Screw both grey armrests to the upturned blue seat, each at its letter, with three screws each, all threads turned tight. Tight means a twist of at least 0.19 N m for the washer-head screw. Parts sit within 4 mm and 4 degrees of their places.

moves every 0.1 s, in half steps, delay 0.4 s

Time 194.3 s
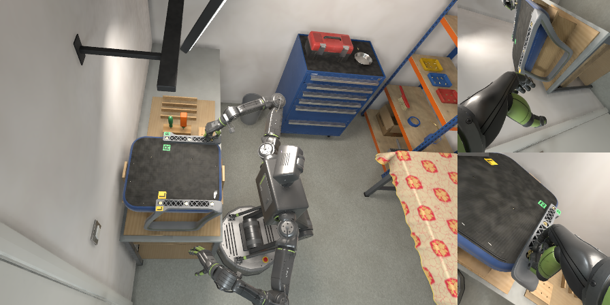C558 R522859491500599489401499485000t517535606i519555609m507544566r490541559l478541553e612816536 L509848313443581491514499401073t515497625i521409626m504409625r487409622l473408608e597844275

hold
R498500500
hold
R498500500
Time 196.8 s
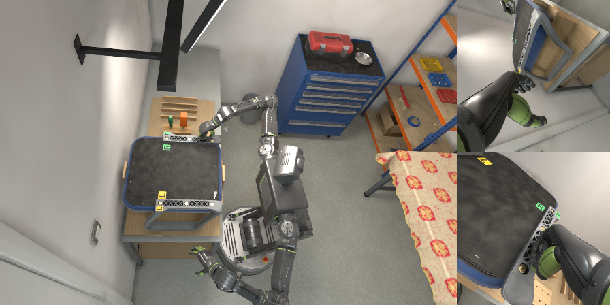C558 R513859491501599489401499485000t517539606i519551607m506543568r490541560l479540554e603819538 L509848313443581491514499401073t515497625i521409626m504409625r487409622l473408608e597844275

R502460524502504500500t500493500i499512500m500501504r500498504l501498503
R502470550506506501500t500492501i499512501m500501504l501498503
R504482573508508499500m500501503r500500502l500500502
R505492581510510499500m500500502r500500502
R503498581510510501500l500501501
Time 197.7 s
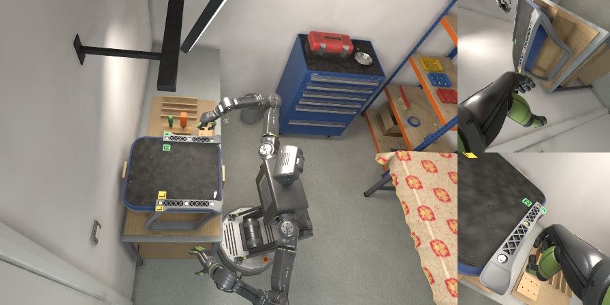C558 R514852505500600494400500490009t518530607i518564608m506544573r490540565l478539558e607817537 L509848313443581491514499401073t515497625i521409626m504409625r487409622l473408608e597844275

hold
R500498500
hold
hold
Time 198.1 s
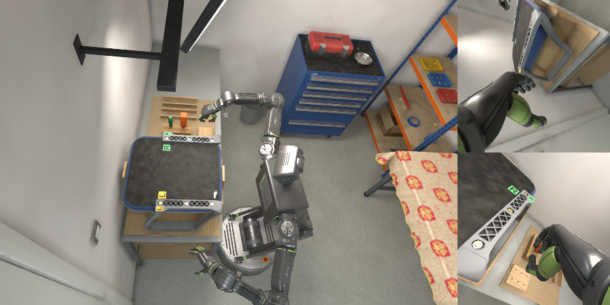C558 R514851519500600499400500496009t518530607i518564608m506543574r490540566l478539559e611815536 L509848313443581491514499401073t515497625i521409626m504409625r487409622l473408608e597844275

R500500478498496502500t500502500i500497500
R500502454496494502500t500505500i500495500
R498502434492492501500i500495500
R497502421490490499500i500495500
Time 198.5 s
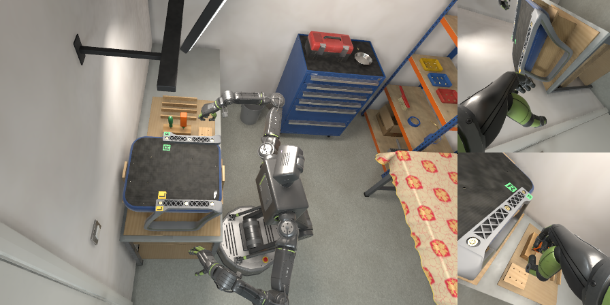C558 R514852520500600500400500497009t518530607i518564608m506543574r490540566l478539559e611815536 L509848313443581491514499401073t515497625i521409626m504409625r487409622l473408608e597844275

R497502417490490499500i501495500
R499506420490490499500t500501500i501495500
R500514436492492501500t500502500i501495500
R500522452494494501500t500503500i500495500
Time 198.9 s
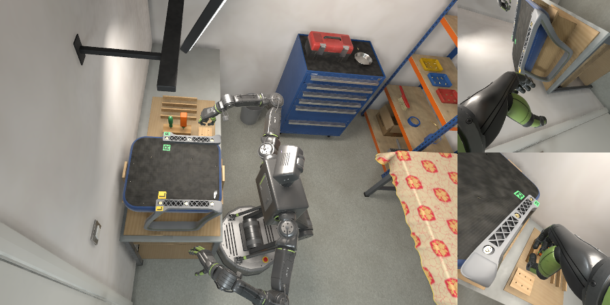C558 R514852510500600495400499492002t518534607i518559608m506543574r490540566l478539559e610816536 L509848313443581491514499401073t515497625i521409626m504409625r487409622l473408608e597844275

R501528470t500503499
R502526482t500504499i500498499
R503514492t500504499
Rt500504500
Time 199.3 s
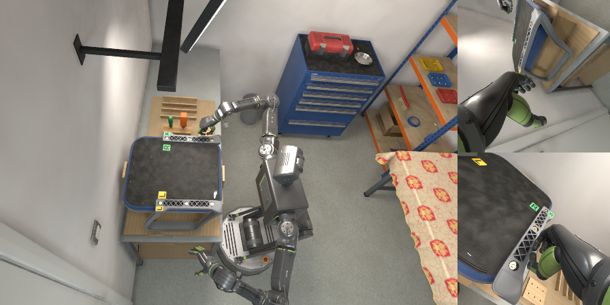C558 R513855494500599490401499485000t518536607i519553608m506543574r490540566l478539559e604819538 L509848313443581491514499401073t515497625i521409626m504409625r487409622l473408608e597844275

Rt500500499i500498499
Rt500501498i500497498m500500498r500500498l501501499
Ri501497498m500500497r500500497l501501498
Rm500500497r500500497l501500497
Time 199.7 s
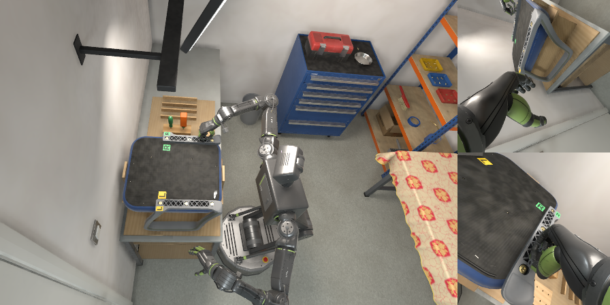C558 R513859491500599489401499485000t517540607i519552608m506543574r490540566l478539559e603819538 L509848313443581491514499401073t515497625i521409626m504409625r487409622l473408608e597844275

Rt500502500m500500497r500500497l500500498
R500500500m500500497l500501498
R500502500r500501498
R500504500
R502504500
R502504498
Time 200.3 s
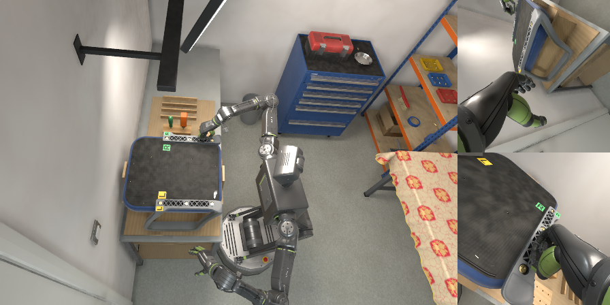C558 R513859491500599489401499485000t517539606i520551607m506543570r490540562l479539556e603819538 L509848313443581491514499401073t515497625i521409626m504409625r487409622l473408608e597844275

R502504498
R500504500m500500499
R498502500
R496502500
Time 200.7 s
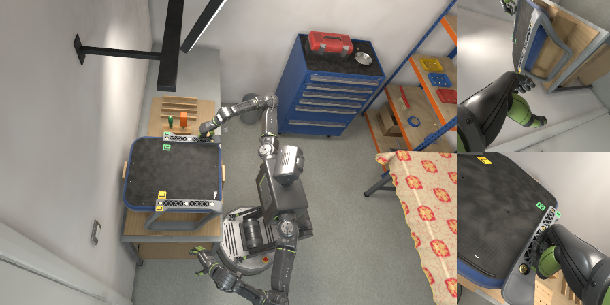C558 R513860491500599489401499485000t517539606i520551607m506543569r490541561l479540555e603819538 L509848313443581491514499401073t515497625i521409626m504409625r487409622l473408608e597844275

R498502500
R498504498
R498504498
R498504500t501503499i500497499r500500499
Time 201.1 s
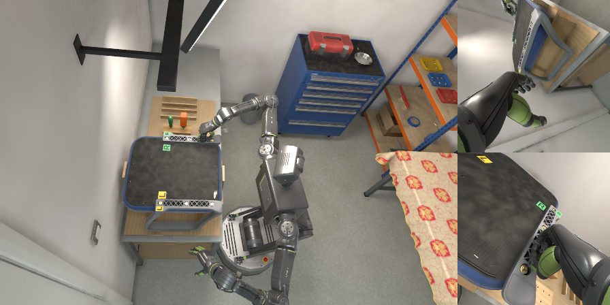C558 R513861491500599489401499485000t517539606i520551607m506543568r490541561l479540555e603819538 L509848313443581491514499401073t515497625i521409626m504409625r487409622l473408608e597844275

Rl500500499
Rm500501499r500501498
Rl500500499
hold
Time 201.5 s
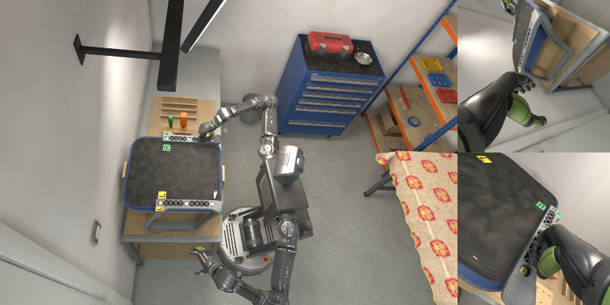C558 R512862491500599489401498485000t517540606i520550607m506543568r490541561l479540555e602819538 L509848313443581491514499401073t515497625i521409626m504409625r487409622l473408608e597844275

Rm500500499
hold
R500504500
R498506500
Rt500502499i500499500m500500501
R498506500t500503498i500498499
R496506500
hold
Rt500503499m500500499
hold
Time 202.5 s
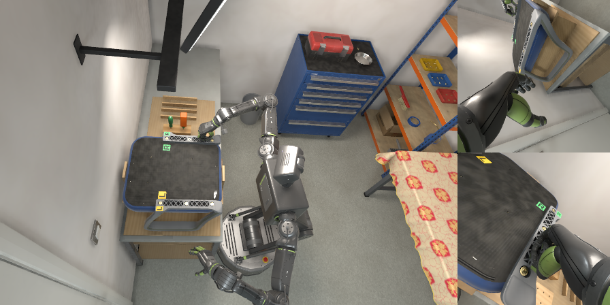C558 R512862490500599489401498485000t517539606i520550607m506544567r490542559l478540554e602820538 L509848313443581491514499401073t515497625i521409626m504409625r487409622l473408608e597844275

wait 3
R498504502
R496504502i500499500m500500501
Rt500503500r500499501
R498502500t500502499i500499500
Ri501500500m500500501l501500501
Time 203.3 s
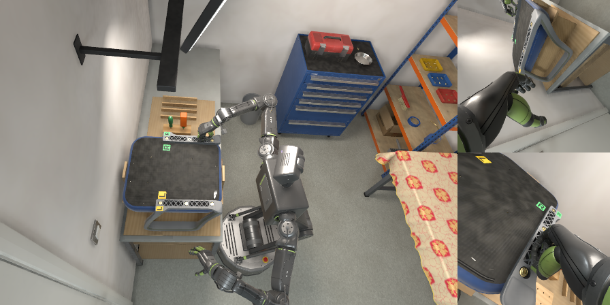C558 R512862490500599489401498485000t517539606i520549606m507544566r490542559l478540554e601820538 L509848313443581491514499401073t515497625i521409626m504409625r487409622l473408608e597844275

R498504500i501500500
hold
Rt500501500i499500501
hold
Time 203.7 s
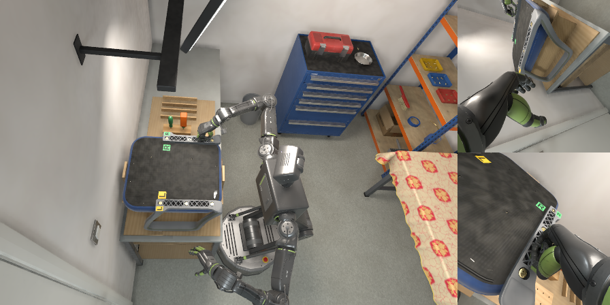C558 R511862491500599489401498485000t517539606i520550607m507544567r490541560l478540554e600820538 L509848313443581491514499401073t515497625i521409626m504409625r487409622l473408608e597844275

hold
hold
Rt501503499i501499500
Rr499501499l500500499
